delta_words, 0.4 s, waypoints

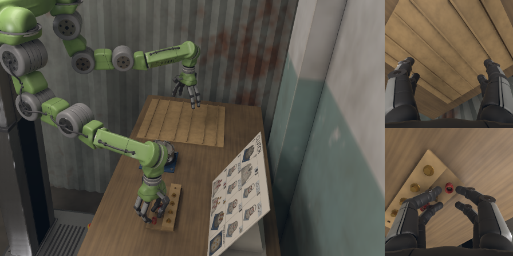R -70 949 988, 0 100 1, -77 0 -64, 26, tips 18 -21 147, 18 21 147, -18 21 147, -18 -20 147. L 35 853 1699, 0 100 0, -64 0 77, 126, tips 18 76 146, 18 -76 146, -18 -71 147, -18 72 147. Base. Camera 975, 4 51 86, 100 -8 0

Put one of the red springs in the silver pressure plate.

R right 0 cw 1 close 11t500506500i500495500m500495500r500505500 L up 1 away 1 tipaway 0t500500500i500499499m500500500r500500500 B500500500
